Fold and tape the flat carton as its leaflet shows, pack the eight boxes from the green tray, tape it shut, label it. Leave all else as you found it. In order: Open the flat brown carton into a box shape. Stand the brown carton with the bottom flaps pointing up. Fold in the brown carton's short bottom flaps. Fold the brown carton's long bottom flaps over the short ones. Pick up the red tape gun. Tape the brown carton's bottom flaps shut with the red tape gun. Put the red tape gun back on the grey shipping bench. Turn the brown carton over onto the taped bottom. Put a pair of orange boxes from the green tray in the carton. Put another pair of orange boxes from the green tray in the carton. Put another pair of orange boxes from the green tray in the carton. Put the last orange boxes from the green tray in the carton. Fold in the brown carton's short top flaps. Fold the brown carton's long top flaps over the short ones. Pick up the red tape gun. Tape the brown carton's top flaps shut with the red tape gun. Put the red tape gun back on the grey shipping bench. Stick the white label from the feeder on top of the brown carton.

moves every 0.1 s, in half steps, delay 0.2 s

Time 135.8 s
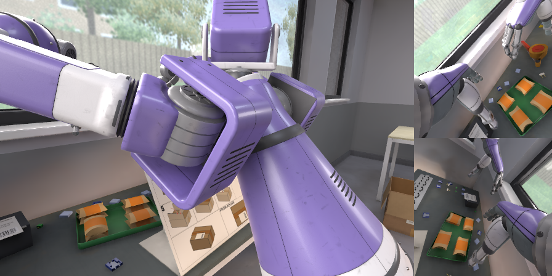C512 R449537453500600500405500470096t515488623i521606624m504606625r488607622e542492487 L411533420500600500533500405096t515512623i521396625m504394625r487393622e425491323

hold
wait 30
R499522491499496497500 L497524508499514502500
R501546481495492496500 L494550515499530504500
R500572472494488493500 L490578522498546506500
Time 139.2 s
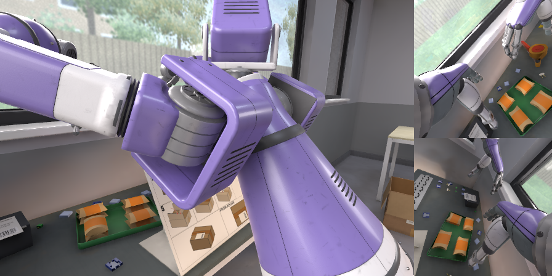C512 R449537452500600500405500469096t515488623i521606624m504606625r488607622e541492487 L411533421500600500532500405096t515512623i521396625m504394625r487393622e424492323

R499584468494486493500e475534504 L490590528499556508500
R498590465492486493500e471536502 L490598528499560508500
R498590465492486493500e470540502 L490598528499560508500
R498588465492486493500e464540499 L490596528499558508500
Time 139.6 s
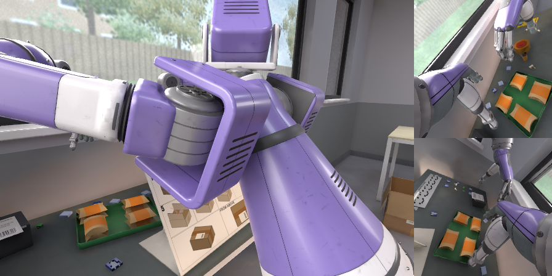C512 R449552446505600496408503461096t515488623i521606624m504606625r488607622e536500488 L409550425495600499497499400096t515512623i521396625m504394625r487393622e421503330

R500590466493486491500 L490600528498560510500e495562560
R500590466492486493500 L488598526498558510500e500560562
R497590467494488493500 L488594526501554509500e506558564
R500598470494488493500 L492602523500550506500e512564571
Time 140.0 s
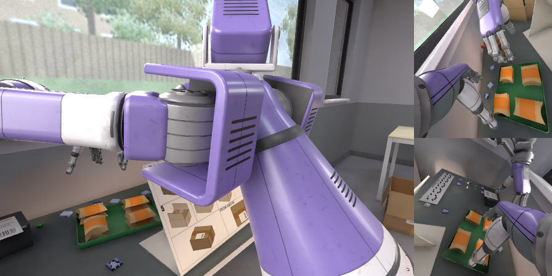C512 R449571439512599492413506451096t515488623i521606624m504606625r488607622e529508487 L407571431490599501456497410096t515512623i521396625m504394625r487393622e419516342

R499592474493490495500 L492596523500546506500e519558571
R499582478495492496500 L494586517498536506500
R502566484497494497500 L496568511498526506500
R499534491 L495532507500514504500
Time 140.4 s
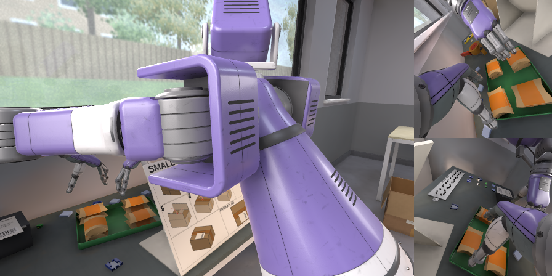C512 R449591432517598488417508444096t515488623i521606624m504606625r488607622e522520485 L405591436487599505428494431096t515512623i521396625m504394625r487393622e423528357

hold
L498500499
hold
hold
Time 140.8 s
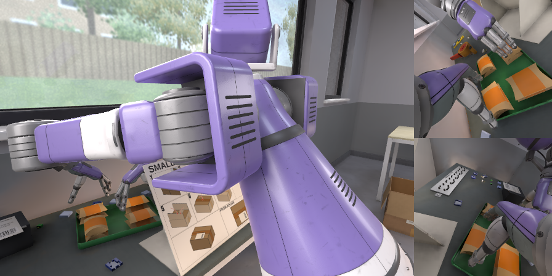C512 R449598431518598487419508442096t515488623i521606624m504606625r488607622e521523484 L404598437486599506422493438096t515512623i521396625m504394625r487393622e424531360

hold
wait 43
R500516500 L500516500
R500532500 L500530500500502500500
R500540500500498500500 L500540500
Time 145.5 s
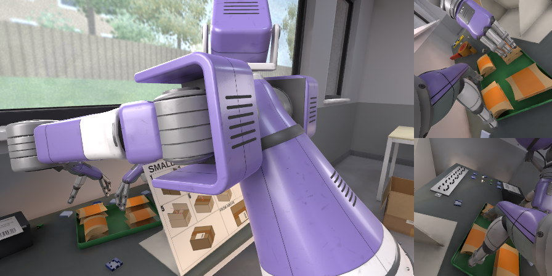C512 R449598431518598488419508442096t515488623i521606624m504606625r488607622e521524484 L404598437485599506422492437096t515512623i521396625m504394625r487393622e424532360

R499538502 L499538502
R499536502 L500538500
R500534500 L499534502
R500524500 L500524500
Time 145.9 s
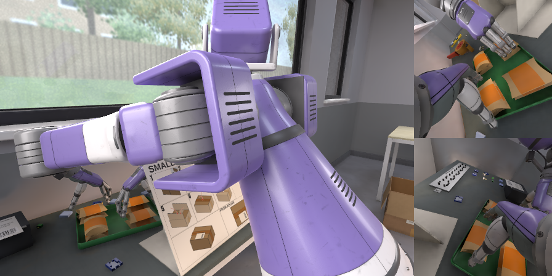C512 R449606431518598488419508442096t515488623i521606624m504606625r488607622e520529483 L404606437486599506422492438096t515512623i521396625m504394625r487393622e427536363

R500508500
hold
hold
hold
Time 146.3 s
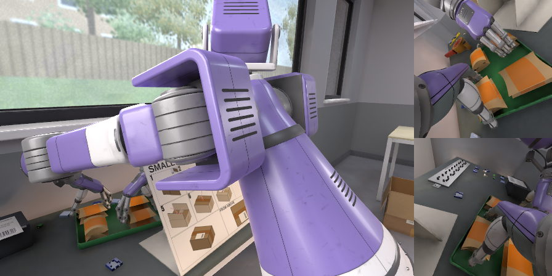C512 R449609431518598488419508442096t515488623i521606624m504606625r488607622e520531482 L404610437485599506422492438096t515512623i521396625m504394625r487393622e427538364

hold
Rt500511501i500491501m500494500r500495500 Lt500496501i500505500m500505500r500506500
Rt500516501i500486501m500488500r500489500 Lt500490502i500510501m500510500r500511500
Rt500509501i500486500m500487500r500488500 Lt500490501i500510500m500512500r500511500
Ri500499501m500499501 Lt500489500i500494498m500512500r500511500
Rt500507501i500497501r499500500 Lt500497501i500496500m500497500r500501500
